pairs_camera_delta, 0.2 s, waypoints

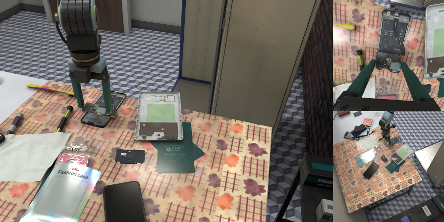R -190 -15 800, -2 76 65, 98 15 -15, 66. Camera 551, 2 -77 -64

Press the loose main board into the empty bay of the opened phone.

position x=+0 y=+0 z=+0 grip=-4
